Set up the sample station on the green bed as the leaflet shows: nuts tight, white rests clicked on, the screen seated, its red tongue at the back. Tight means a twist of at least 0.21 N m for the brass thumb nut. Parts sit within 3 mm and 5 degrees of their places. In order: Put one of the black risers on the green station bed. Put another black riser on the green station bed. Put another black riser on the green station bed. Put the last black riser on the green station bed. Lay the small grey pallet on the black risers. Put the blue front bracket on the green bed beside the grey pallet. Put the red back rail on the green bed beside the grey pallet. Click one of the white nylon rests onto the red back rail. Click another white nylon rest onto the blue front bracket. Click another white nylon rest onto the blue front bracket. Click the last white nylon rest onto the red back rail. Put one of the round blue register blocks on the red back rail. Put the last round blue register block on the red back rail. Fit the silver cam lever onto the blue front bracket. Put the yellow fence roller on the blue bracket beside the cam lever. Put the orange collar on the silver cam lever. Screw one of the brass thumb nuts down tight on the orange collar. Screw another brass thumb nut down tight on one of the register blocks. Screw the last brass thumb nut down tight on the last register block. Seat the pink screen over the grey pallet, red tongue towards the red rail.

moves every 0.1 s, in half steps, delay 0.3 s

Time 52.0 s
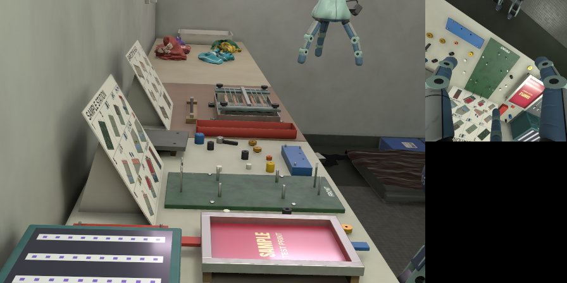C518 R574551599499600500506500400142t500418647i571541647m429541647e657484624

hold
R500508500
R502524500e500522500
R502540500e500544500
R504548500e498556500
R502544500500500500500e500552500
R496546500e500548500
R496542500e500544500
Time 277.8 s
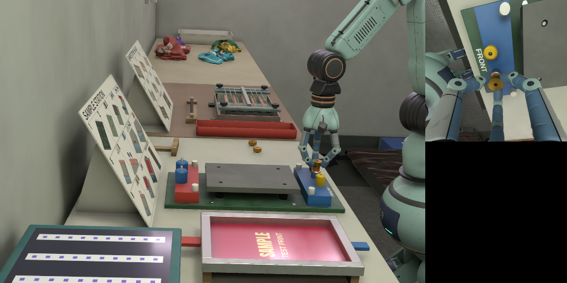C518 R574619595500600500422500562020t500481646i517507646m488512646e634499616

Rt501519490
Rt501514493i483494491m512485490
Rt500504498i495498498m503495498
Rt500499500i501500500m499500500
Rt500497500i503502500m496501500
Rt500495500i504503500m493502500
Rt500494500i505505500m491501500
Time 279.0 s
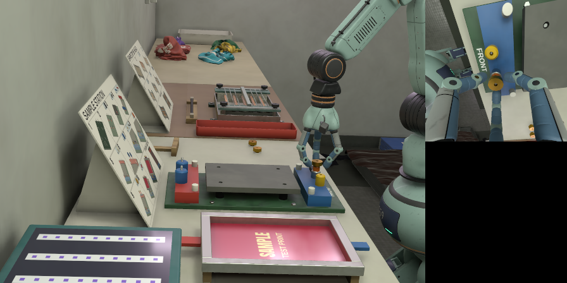C518 R574619595500600500420500560035t500473646i522512646m479513646e634499616

R500476500
R497456506500492500500
R486468538500462500500
R473492569500432500500
R465506584500418500500
R465506584500416500500
R467506586500416500500
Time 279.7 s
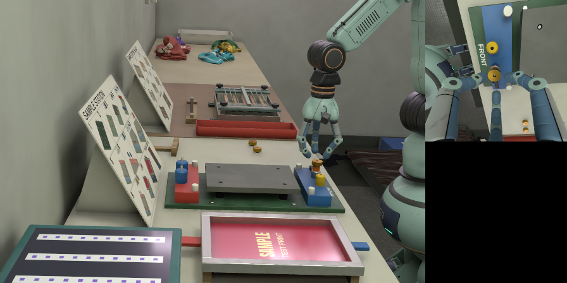C518 R572613598500600500413500550036t500474646i522513646m477514646e638498618

R467508586500416500500
R465508586502414502500
R465508584502414502500
R467510584502414500500
R465510586502414500500
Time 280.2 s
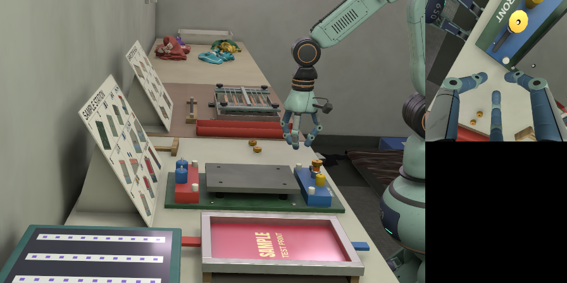C518 R563615621500600499403500475036t500474646i522513646m477514646e632500617

R465512584500416502500
R467512586500416502500
R467514586502416502500
R467516584502416502500
R465518584502416502500
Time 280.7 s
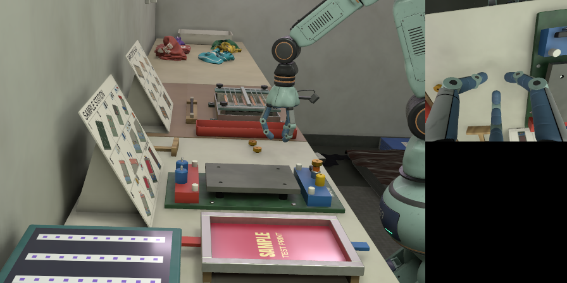C518 R555617642500600499444500417036t500474646i522513646m477514646e620503622

R467522582500418502500
R475534565500436500500
R483542544502456500500
R492538521502478502500
R499528506
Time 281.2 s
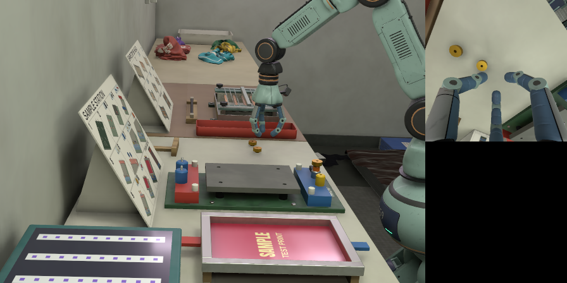C518 R545621667500600499527499404036t500474646i522513646m477514646e607510632

R500514500
hold
hold
hold
hold
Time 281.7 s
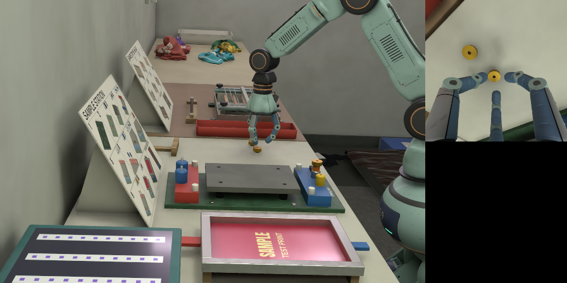C518 R543629673500600500546500411036t500474646i522513646m477514646e602514636

R496516500
R492530501
R494532501
R498526500t500504500i497498500m503498500
R502518498
R500512500m503498501
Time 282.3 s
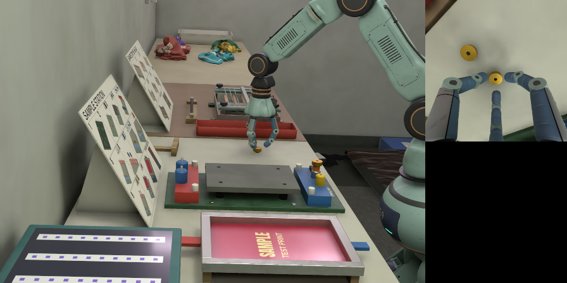C518 R542633673500600500546500411036t500474646i522513646m477514646e600516637

Rt500504500i497498500m503498500
R500502500t500504500i497498500m503498500
Rt500504500i497498500m504497500
Rt500499500i496498500m504498500
Ri501500500m504498500
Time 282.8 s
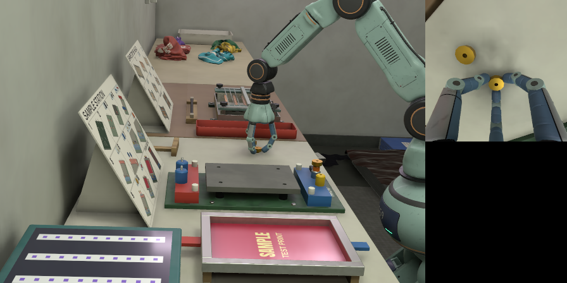C518 R542637673500600500546500411027t500479646i519511646m481511647e597518638

Rt500504499i496498498m504498498
Rt500510497i490494495m510494495
Rt500513495i485492493m513492492
R500496500t500509496i488493494m511494494
R495476492500498500500
R486456481500492500500
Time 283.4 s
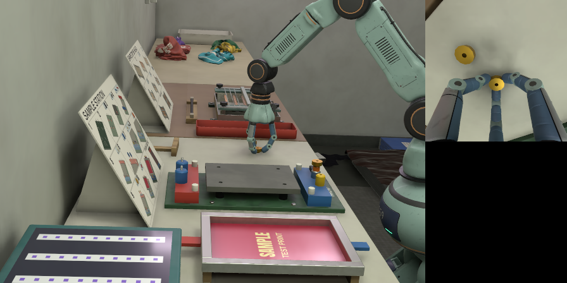C518 R542637673500600500546500411022t500481646i518510646m484509646e598518638

R469448459500484500500m510495495
R453452437500478500500
R445460423500474500500
R443468420500470500500
R441472418500470500500
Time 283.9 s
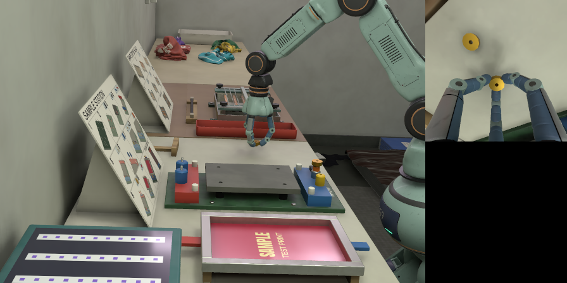C518 R539629668500600500551500414021t500481646i517510646m485509646e600515635

R441476418498470500500i488493494m511495494
R439478416498470500500
R441480418498470500500t500509496i487493494m512495494
R441482418500470500500t500510495i486492493m513495494
R441484420500470500500t500511495i484491492m514494493
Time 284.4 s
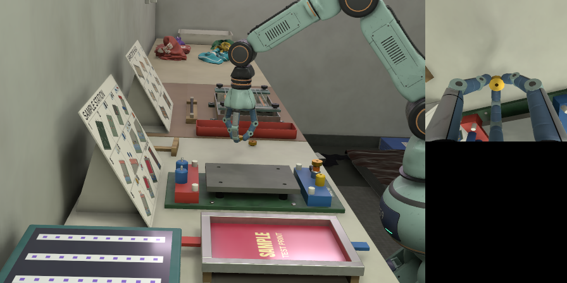C518 R523620646500600501572500431021t500482646i517510646m485509646e596516627

R439484418498470500500
R441486418498470500500t500511495i483491491m515493492
R441486416498470502500
R441486416498470502500
R439486416498470500500
